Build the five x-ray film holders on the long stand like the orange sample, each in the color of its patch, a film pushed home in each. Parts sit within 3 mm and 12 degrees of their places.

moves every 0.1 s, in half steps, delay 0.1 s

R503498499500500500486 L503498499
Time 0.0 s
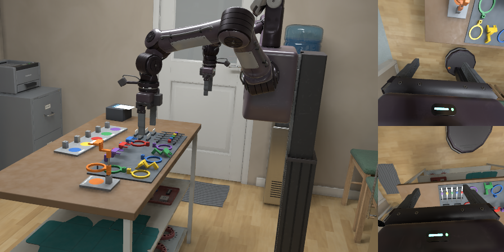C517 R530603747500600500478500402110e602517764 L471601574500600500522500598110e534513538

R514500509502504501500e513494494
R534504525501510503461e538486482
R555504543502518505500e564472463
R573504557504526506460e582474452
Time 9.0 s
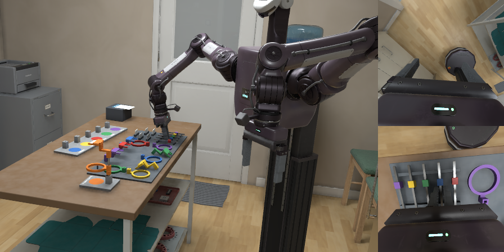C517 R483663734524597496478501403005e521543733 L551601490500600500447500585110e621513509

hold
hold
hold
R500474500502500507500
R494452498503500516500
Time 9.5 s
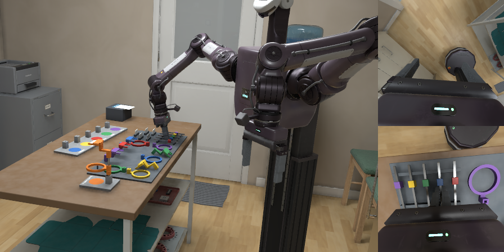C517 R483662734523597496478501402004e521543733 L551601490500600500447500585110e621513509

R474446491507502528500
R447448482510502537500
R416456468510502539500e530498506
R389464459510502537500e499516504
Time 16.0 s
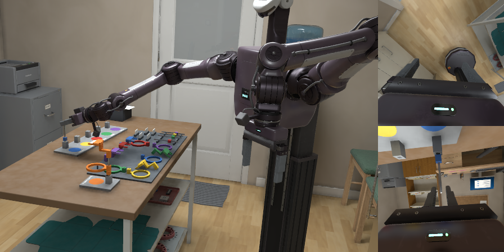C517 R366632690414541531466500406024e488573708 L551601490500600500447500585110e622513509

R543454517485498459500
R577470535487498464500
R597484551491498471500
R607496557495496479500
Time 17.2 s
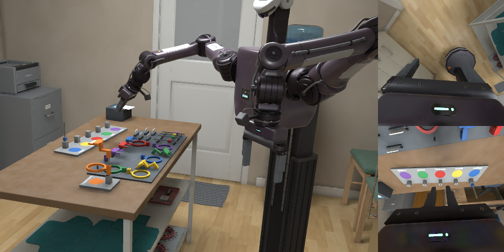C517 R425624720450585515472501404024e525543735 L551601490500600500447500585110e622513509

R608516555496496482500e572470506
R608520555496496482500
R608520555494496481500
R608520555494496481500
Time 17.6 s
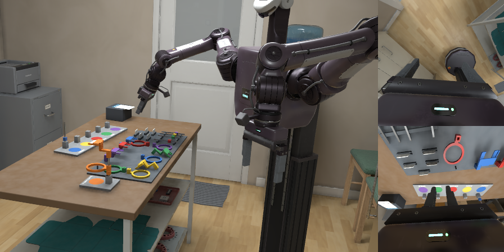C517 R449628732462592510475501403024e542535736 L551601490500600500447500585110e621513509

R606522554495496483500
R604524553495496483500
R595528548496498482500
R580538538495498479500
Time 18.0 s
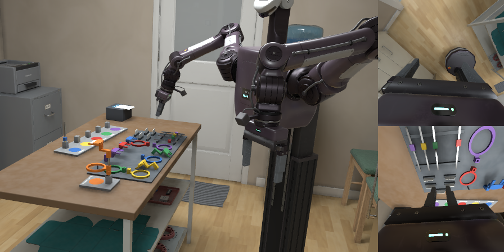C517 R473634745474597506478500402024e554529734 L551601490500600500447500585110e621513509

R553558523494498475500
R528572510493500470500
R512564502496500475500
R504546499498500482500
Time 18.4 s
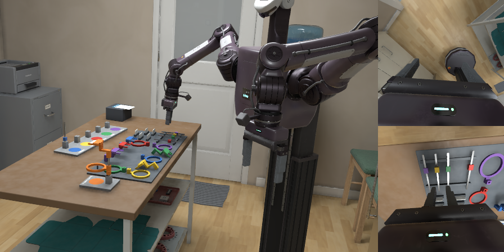C517 R483647749494600501479499402024e547531735 L551601490500600500447500585110e621513509

R506522500
hold
R504496499500500500500
hold
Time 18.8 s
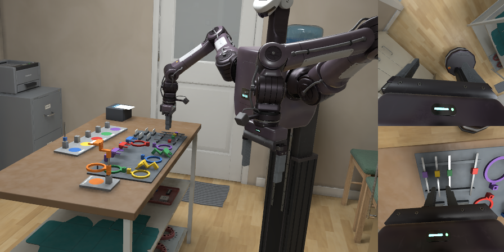C517 R483652749500600500479500402024e540534736 L551601490500600500447500585110e621513509

hold
hold
hold
R506504500499500491500
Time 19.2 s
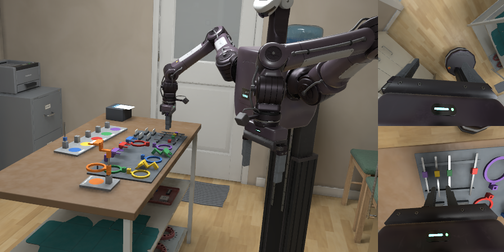C517 R483652749500600500479500402024e540534736 L551601490500600500447500585110e621513509

R512512502496502482500
R515520505495502477500
R515522505494502475500
R512524502495502477500
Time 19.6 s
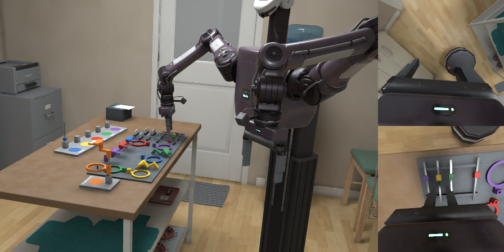C517 R485655750514599497478500402024e532537735 L551601490500600500447500585110e621513509

R510524501498500487500
R508524501500500494500
R504522501
R503514499
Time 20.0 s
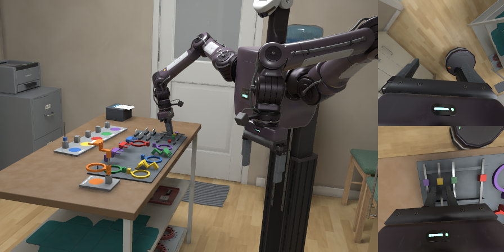C517 R486661750524597495477500403024e523542734 L551601490500600500447500585110e621513509

hold
hold
R502498501500500500476
hold
hold
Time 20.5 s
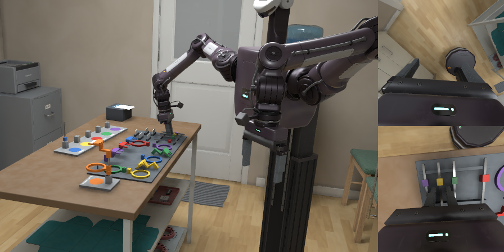C517 R486662750524597495477501403024e522543734 L551601490500600500447500585110e621513509

hold
hold
hold
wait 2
R500476500502500507500
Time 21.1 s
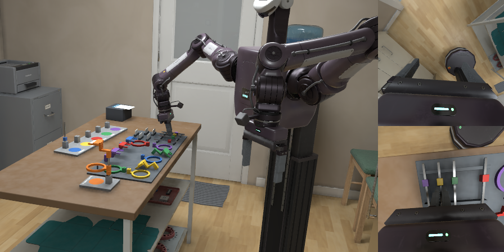C517 R486662750524597495477501403004e522543734 L551601490500600500447500585110e621513509

R496454499503500516500
R479446493505500527500e571464510
R454448486510500537500
R422454475510502539500
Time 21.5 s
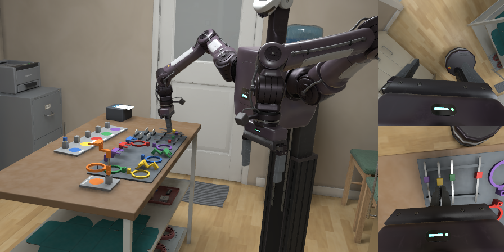C517 R484655750512599498477501403004e532537735 L551601490500600500447500585110e621513509

R396462464509504535500
R383466459510504533500
R383466459511502536500
R387466460511502536500
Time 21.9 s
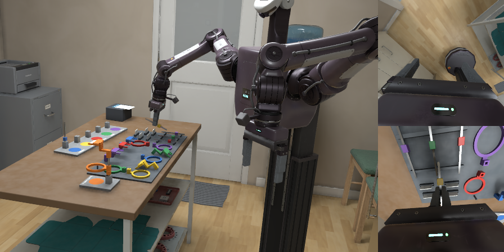C517 R462646742484599506475501403004e537537736 L551601490500600500447500585110e621513509

R387466459509504535500
R387468459509504535500
R385470460511502536500
R383474459511502536500
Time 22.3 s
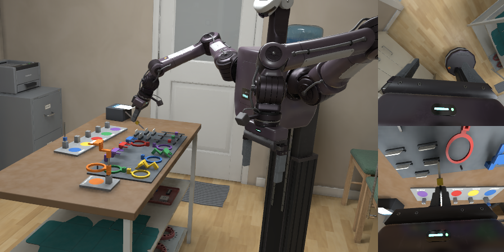C517 R436639733459590514472502404004e530542736 L551601490500600500447500585110e621513509

R385476458511504536500
R385478458510504537500
R385482458510504537500
R387484459511502536500
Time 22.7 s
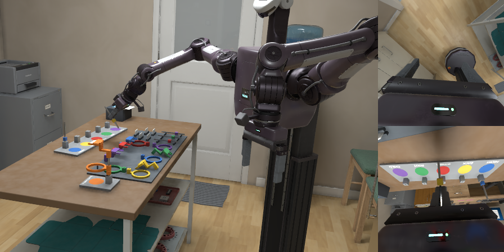C517 R410634724437574522469501405004e518549733 L551601490500600500447500585110e621513509

R389484459511502536500
R397488462511504536500
R410494466512502534500
R436506478513500536500
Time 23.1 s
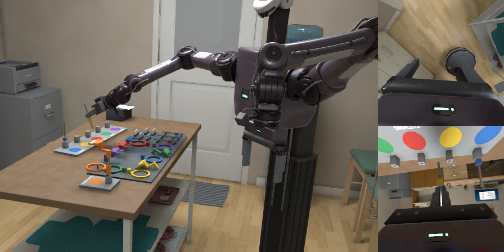C517 R384631715420553529466500406004e503559725 L551601490500600500447500585110e622513509

R464518487515500537500
R489520496513500530500e471536469
R500514500508500520500
R502504501502500511500
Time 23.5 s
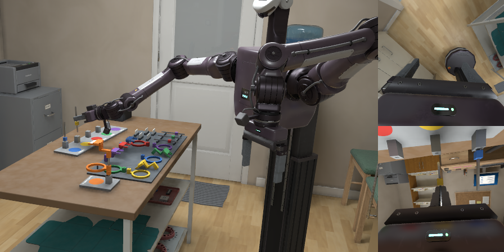C517 R374634711410529533466500406004e495568718 L551601490500600500447500585110e622513509

hold
R504500499502500501500
hold
hold
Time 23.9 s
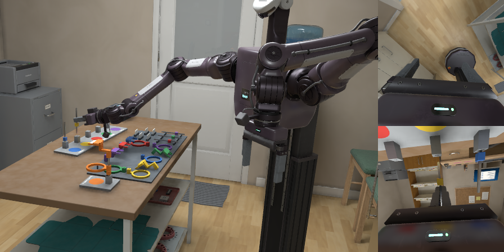C517 R374635711409524533465499406004e494570716 L551601490500600500447500585110e622513509

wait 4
R502496501
hold
R504504501
R504514501
R504520501
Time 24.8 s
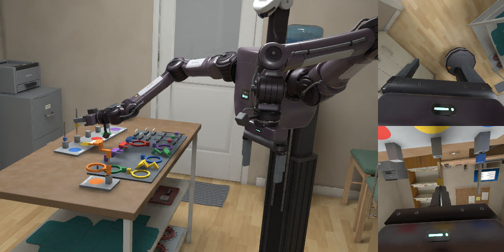C517 R374636712409524533465500406004e494570716 L551601490500600500447500585110e622513509

R502520501501500498500
R503520499
R504524499500500500500
R502528501
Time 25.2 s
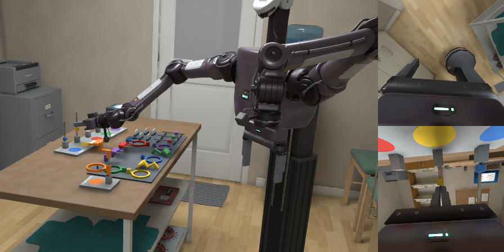C517 R374642712409524533466500406004e493572714 L551601490500600500447500585110e622513509

R503526499
R504514499
hold
hold
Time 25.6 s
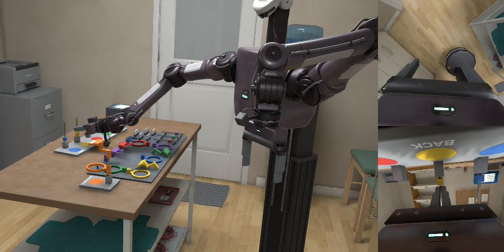C517 R374646712409524533466500406004e492576711 L551601490500600500447500585110e622513509

R502498501500500500520
hold
hold
hold
hold
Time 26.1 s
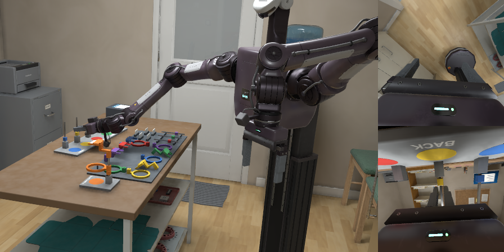C517 R374647712409524533466500406021e492576711 L551601490500600500447500585110e622513509

hold
R503496499
hold
hold
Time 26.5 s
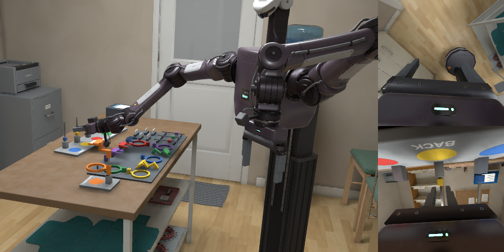C517 R374647712409524533466500406024e492576711 L551601490500600500447500585110e622513509

hold
R503468499
R503438499498500495500
R504430501494500481500
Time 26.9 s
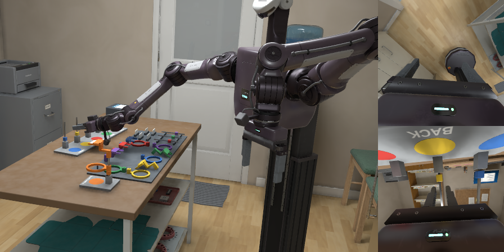C517 R374642712409525533465500406024e492575713 L551601490500600500447500585110e622513509

R504436499488500468500
R505438498485500459500
R513442498484500456500
R547456504485498459500
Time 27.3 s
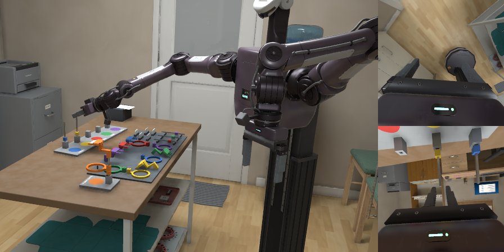C517 R375628711418550530466500406024e497564720 L551601490500600500447500585110e622513509

R581470509488496462500
R605482514490496467500
R619494516493496472500
R624500516493496477500
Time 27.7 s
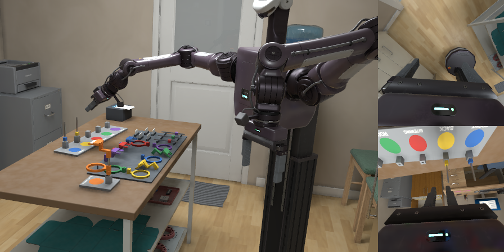C517 R393622714434572522468500405024e505557727 L551601490500600500447500585110e622513509

R624504516493496477500e571470533
R624508516493496477500e569476528
R624512516493494477500
R626516516494494475500
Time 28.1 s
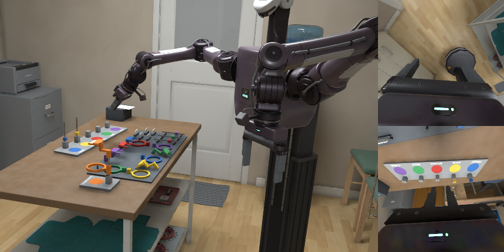C517 R420623717447583516471500404024e522549735 L551601490500600500447500585110e622513509

R626518516494496475500
R624524516493496477500
R622528515493494477500e568482505
R622530515493494477500e570482501
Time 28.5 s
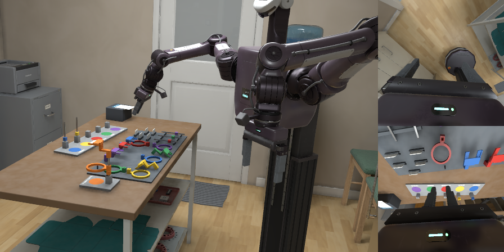C517 R443626720460591511474501403024e538543738 L551601490500600500447500585110e621513509

R620532514493496477500e563480496
R607536514493496477500e540486495
R590544510494496475500
R559562506493498472500
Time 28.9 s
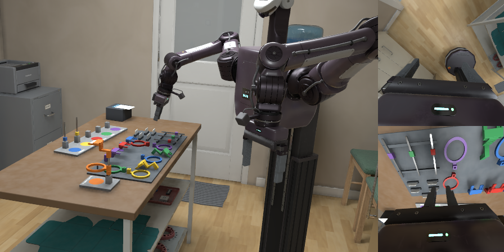C517 R471635724478597505478500402024e552539737 L551601490500600500447500585110e621513509

R530574504493500470500
R511564500496500475500
R505544498497500484500
R506522500499500491500
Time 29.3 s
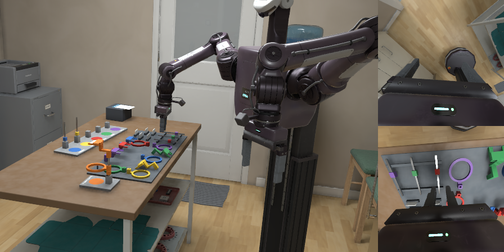C517 R477649724498600500479500402024e542541738 L551601490500600500447500585110e621513509

hold
hold
hold
hold
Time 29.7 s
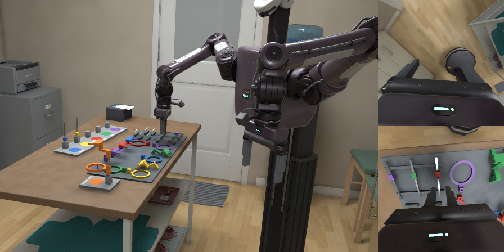C517 R478651724500600500479500402024e539542737 L551601490500600500447500585110e621513509

hold
R500500500
hold
hold
R506506500497500490500
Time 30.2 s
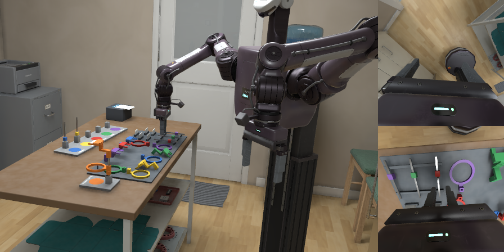C517 R477651724500600500479500402024e538542737 L551601490500600500447500585110e621513509

R510516501496502482500
R511522504495502477500
R515524505494502475500
R513526505495502479500
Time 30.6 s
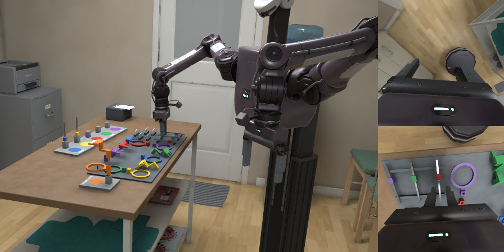C517 R479654725512599497478500402024e531544737 L551601490500600500447500585110e621513509

R510526501496500486500
R506524500
R504522499501500498500
R504514499
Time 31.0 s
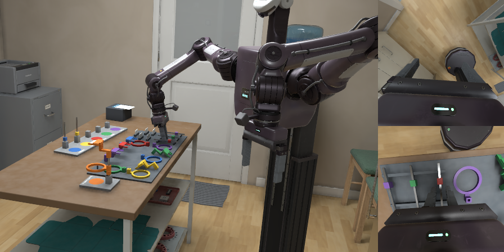C517 R480660725524597494478500403024e523547735 L551601490500600500447500585110e621513509

hold
R500498500
R500498500500500500476
R502498501
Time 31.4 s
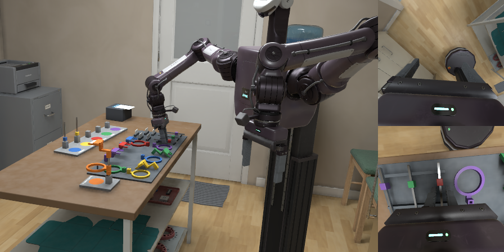C517 R481662725524597495478500403024e522548734 L551601490500600500447500585110e621513509

hold
hold
hold
hold
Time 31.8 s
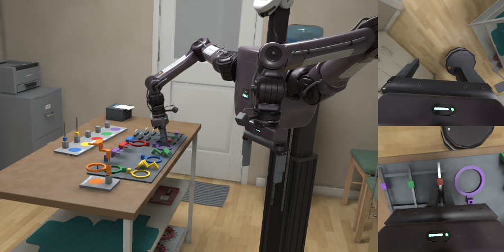C517 R481662725524597495478500403007e521548734 L551601490500600500447500585110e621513509

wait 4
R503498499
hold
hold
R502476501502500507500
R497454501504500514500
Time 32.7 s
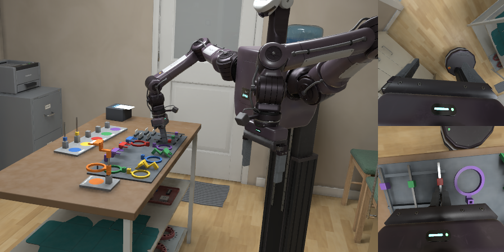C517 R481662725524597495478500403004e522548734 L551601490500600500447500585110e621513509

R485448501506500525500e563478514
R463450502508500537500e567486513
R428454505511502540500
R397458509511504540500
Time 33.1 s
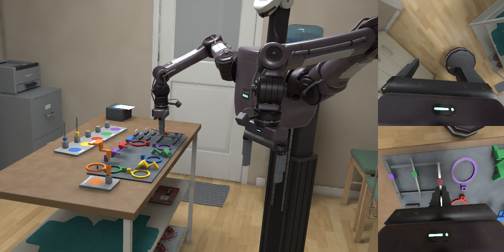C517 R474651726501600500477501403005e535544737 L551601490500600500447500585110e621513509

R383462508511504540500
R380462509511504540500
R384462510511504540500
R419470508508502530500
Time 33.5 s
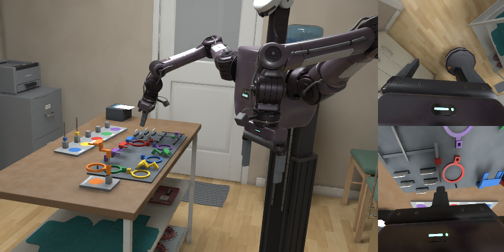C517 R448642728472596509474502404000e534545737 L551601490500600500447500585110e621513509

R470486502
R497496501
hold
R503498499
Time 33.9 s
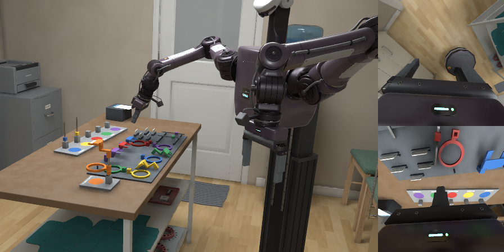C517 R440640729463592512473502404000e532545737 L551601490500600500447500585110e621513509

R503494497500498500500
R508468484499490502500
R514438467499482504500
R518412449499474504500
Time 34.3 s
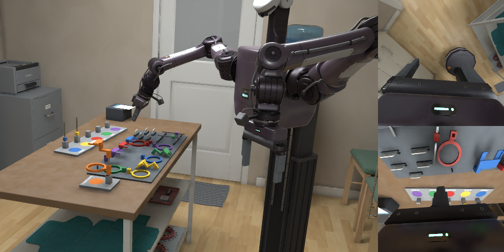C517 R441635726462592510478501402000e534545737 L551601490500600500447500585110e621513509

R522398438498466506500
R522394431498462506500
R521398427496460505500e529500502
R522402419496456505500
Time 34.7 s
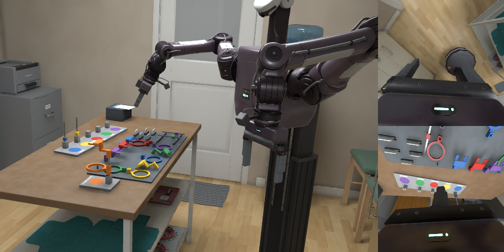C517 R445613712457590498504500400000e544541738 L551601490500600500447500585110e621513509

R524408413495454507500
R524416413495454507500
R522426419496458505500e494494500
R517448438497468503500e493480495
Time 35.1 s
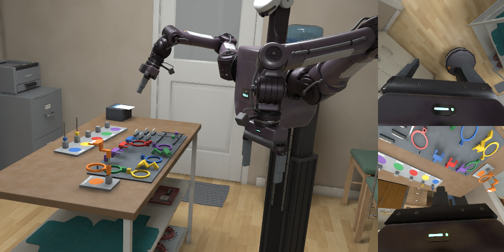C517 R450593693456588481537498407000e547542738 L551601490500600500447500585110e621512509

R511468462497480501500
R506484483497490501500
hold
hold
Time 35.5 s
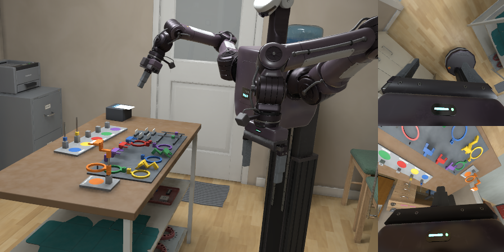C517 R452588686458587474549498413000e547539737 L551601490500600500447500585110e621513509

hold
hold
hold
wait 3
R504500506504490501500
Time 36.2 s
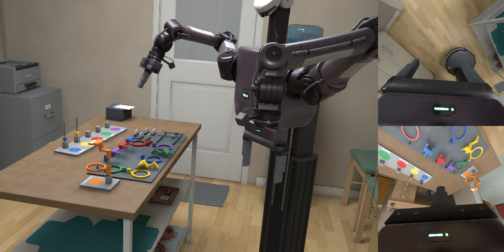C517 R452588686458587473549497413000e547539737 L551601490500600500447500585110e621513509

R506500513508480501500
R508502520513470500500
R509504524516460501500
R510504527517456500500e496470492
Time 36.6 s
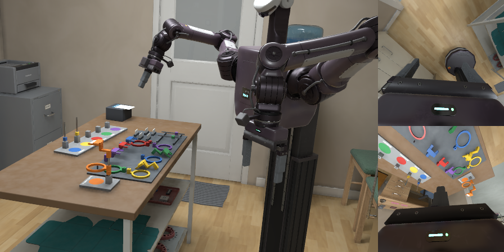C517 R453588689462589473564504424000e547538737 L551601490500600500447500585110e621513509

R510502527519456500500e498456487
R510502527518454502500e496458486
R510504527518454502500
R509506529518456502500
